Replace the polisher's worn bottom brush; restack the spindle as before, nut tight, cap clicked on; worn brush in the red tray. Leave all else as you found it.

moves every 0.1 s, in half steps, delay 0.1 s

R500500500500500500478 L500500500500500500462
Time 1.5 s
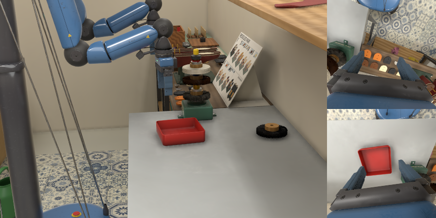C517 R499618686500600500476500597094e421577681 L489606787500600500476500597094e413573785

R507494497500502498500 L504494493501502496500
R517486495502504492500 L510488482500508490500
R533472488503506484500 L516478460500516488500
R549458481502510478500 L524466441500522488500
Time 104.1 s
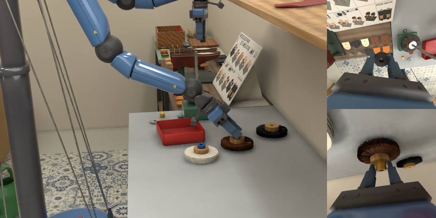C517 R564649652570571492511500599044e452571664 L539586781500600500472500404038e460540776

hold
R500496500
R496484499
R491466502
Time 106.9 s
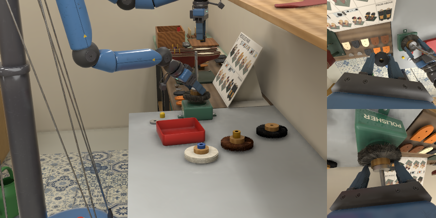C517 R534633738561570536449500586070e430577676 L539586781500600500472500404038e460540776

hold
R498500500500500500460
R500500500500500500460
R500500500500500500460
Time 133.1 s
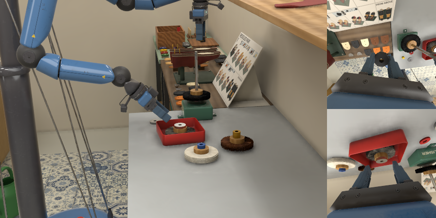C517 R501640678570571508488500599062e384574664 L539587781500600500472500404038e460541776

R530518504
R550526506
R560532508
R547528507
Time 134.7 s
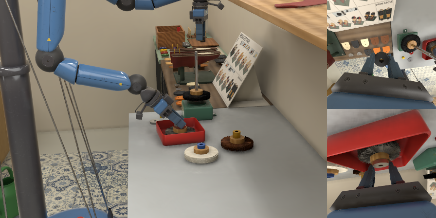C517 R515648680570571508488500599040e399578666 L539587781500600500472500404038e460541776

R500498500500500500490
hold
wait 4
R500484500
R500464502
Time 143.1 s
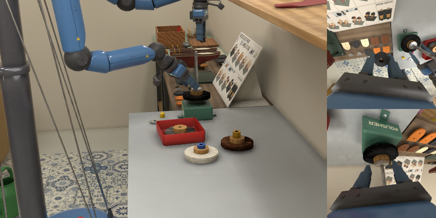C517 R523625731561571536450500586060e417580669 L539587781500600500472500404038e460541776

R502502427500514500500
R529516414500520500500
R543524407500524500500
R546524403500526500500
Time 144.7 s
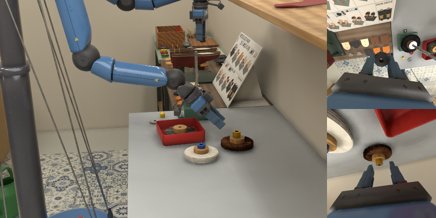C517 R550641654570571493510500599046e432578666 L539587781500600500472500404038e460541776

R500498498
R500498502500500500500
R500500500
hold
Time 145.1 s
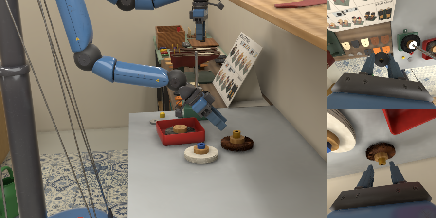C517 R551641653570571492511500599046e433578666 L539587781500600500472500404038e460541776

hold
hold
R513506498
R529516498
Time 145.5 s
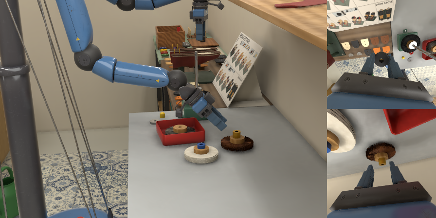C517 R552642653570571492511500599046e434578666 L539587781500600500472500404038e460541776

R547528497
R558536495
R548528495
R527516497
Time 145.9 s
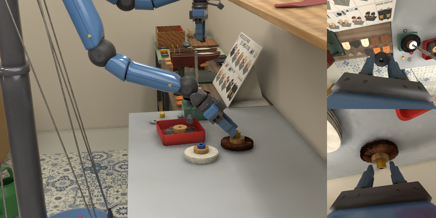C517 R563648652570571492511500599046e449574665 L539587781500600500472500404038e460541776

R511506498
hold
hold
hold
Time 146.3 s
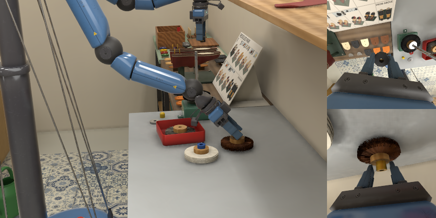C517 R564649652570571492511500599046e452573664 L539587781500600500472500404038e460541776

R500500500500500500460
R502500500500500500460
R500500500500500500460
hold
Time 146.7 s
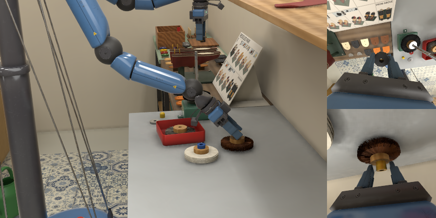C517 R564649652570571492511500599033e452573664 L539587781500600500472500404038e460541776

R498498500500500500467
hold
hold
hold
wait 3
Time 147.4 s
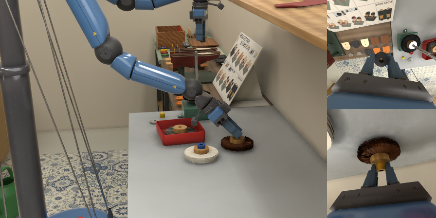C517 R564649652570571492511500599025e451573664 L539587781500600500472500404038e460541776

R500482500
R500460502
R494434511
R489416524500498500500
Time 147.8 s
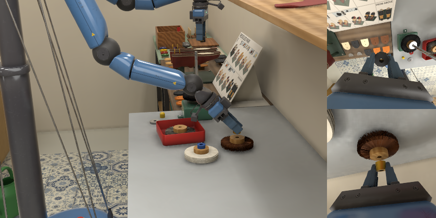C517 R564641653570571492511500599026e447574665 L539587781500600500472500404038e460541776

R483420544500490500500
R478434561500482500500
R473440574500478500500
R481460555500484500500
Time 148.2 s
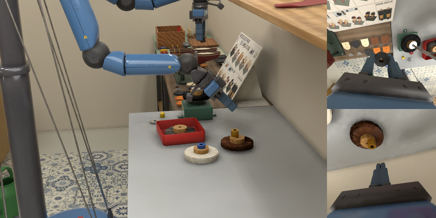C517 R559625665571571500500500600000e438577668 L539587781500600500472500404038e460541776

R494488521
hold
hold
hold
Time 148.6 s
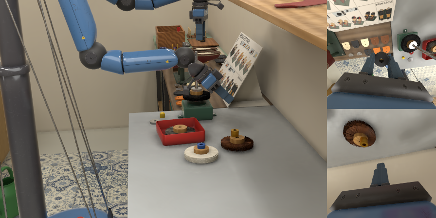C517 R559623668571571502497500600000e437577668 L539587781500600500472500404038e460541776

R495508495500502500540
R488518487500504500540
R478536475500506500540
R470552466500510500540
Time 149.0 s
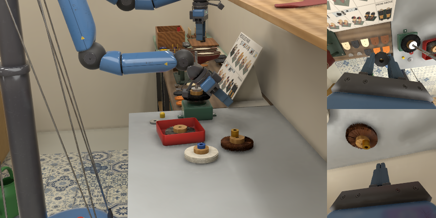C517 R556628665571571500500500600015e435578668 L539587781500600500472500404038e460541776

R467560461500512500531
R469556461500512500500
R477540473500508500500
R487526483500504500500
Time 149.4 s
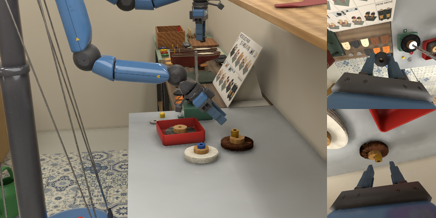C517 R550640657570571494508500600046e431579667 L539587781500600500472500404038e460541776

R493512493
hold
hold
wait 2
R515508499
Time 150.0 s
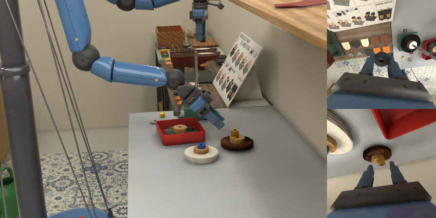C517 R549641656570571494509500600046e431579667 L539587781500600500472500404038e460541776

R531516496
R548526495
R558534495
R549528498
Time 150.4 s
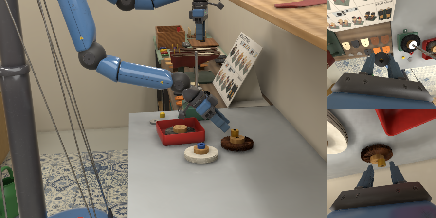C517 R557646656570571494509500600046e444576666 L539587781500600500472500404038e460541776

R529516498
R511506498
hold
hold
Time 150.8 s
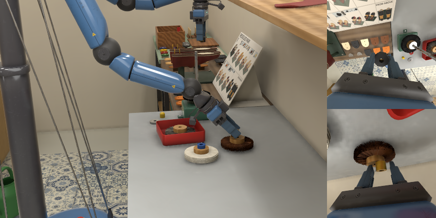C517 R563649655570571494509500600046e450573665 L539587781500600500472500404038e460541776

hold
R500500500500502500460
R500500500500502500460
R500500500500500500460
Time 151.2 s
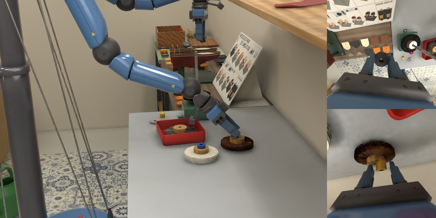C517 R563649655570571493509500600046e450573665 L539587781500600500472500404038e460541776

R498498500500500500460
R498498500500500500471
hold
hold
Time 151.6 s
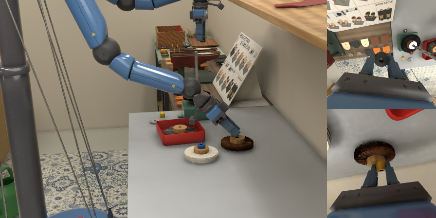C517 R563649655570571493509500600025e450574665 L539587781500600500472500404038e460541776

hold
hold
hold
R500482500
R500460502
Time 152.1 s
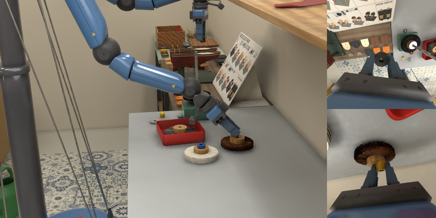C517 R563648655570571493509500600025e449574665 L539587781500600500472500404038e460541776

R496436511
R489418522500498500500
R484420538500490498500
R481432555500482498500
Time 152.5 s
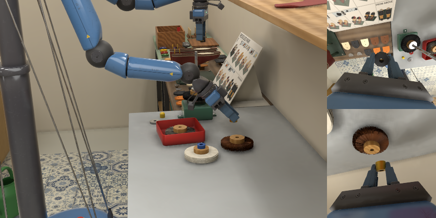C517 R561632660571571496506500600025e441576667 L539587781500600500472500404038e460541776

R476438571500480500500
R472438580500480500500
R471438584500478500500
R469440584500478500500
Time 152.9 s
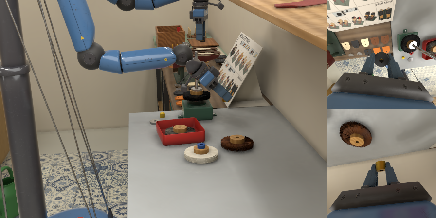C517 R555618677570571507490500600025e434578669 L539587781500600500472500404038e460541776

R469438584500478500500
R469438584502478500500
R471438586502478500500
R469438586500478500500
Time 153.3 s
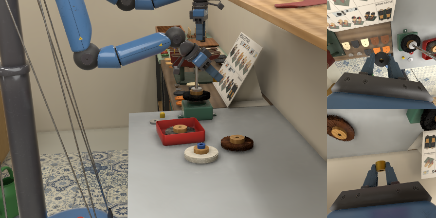C517 R549605696568571518474500597025e431579671 L539587781500600500472500404038e460541776

R469438584500478500500
R469438584500478500500
R471438584502478500500
R471442584502478498500
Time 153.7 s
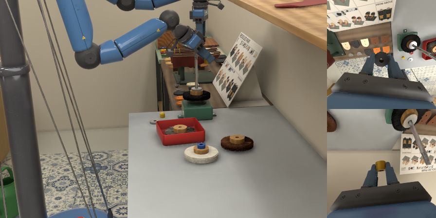C517 R542591714564571529459500591025e433578674 L539587781500600500472500404038e460541776

R470454582500480500500
R470466578500486500500
R472480572
R475496564
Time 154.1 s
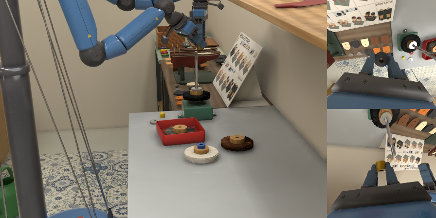C517 R536583732561571535450500586025e436577678 L539587781500600500472500404038e460541776

R484512542
R492522519
R497516504
hold
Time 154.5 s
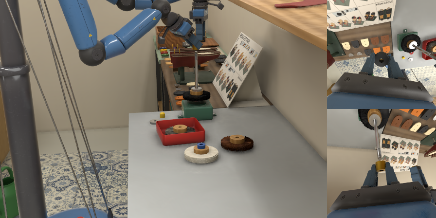C517 R533587738561571536450500586025e435577679 L539587781500600500472500404038e460541776

R500500498
hold
hold
R498502502
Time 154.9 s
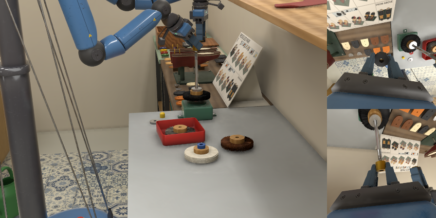C517 R534587738561571536450500586025e435577679 L539587781500600500472500404038e460541776

R498506500
R498510498
R498510498
R498508500
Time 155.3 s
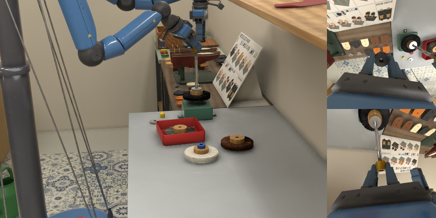C517 R533589737561571536450500586025e434578679 L539587781500600500472500404038e460541776

R500506502
hold
hold
hold
R500512500
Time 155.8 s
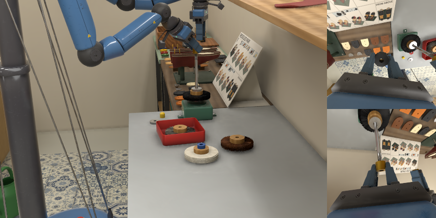C517 R534590738561571536450500586025e434578679 L539587781500600500472500404038e460541776

R502524500
R502526500
R502522500
R502518500
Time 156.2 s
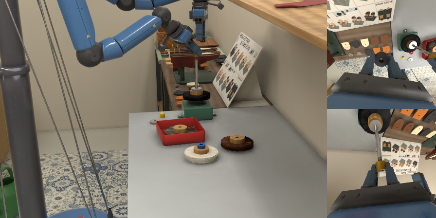C517 R534595738561571536450500586025e432578678 L539587781500600500472500404038e460541776

R500512500
R498506500
R496504497
R495504497
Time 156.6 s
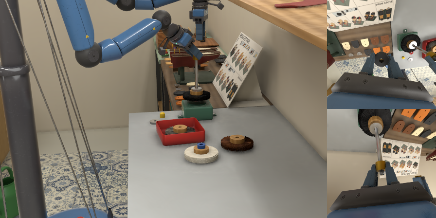C517 R534597738561570536450500586025e432578677 L539587781500600500472500404038e460541776

R493506496
R496506497
R498506500
R498504500
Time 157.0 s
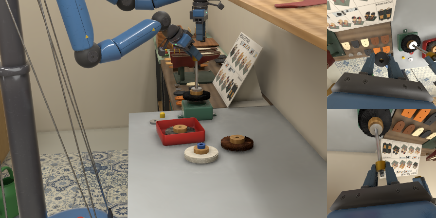C517 R533598738561570536450500586025e431578677 L539587781500600500472500404038e460541776

hold
hold
hold
R498510500
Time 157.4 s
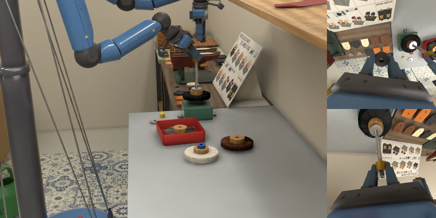C517 R533599738561571536450500586025e431578677 L539587781500600500472500404038e460541776

R498524498
R498546498
R498568500
R500582500
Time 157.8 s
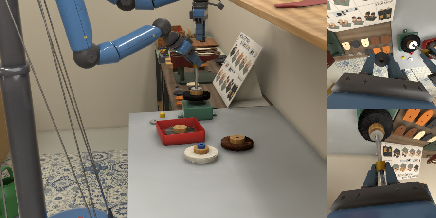C517 R533609738561571536450500586025e429579676 L539587781500600500472500404038e460541776

R500582500
R498570498
R498552500
R498534500
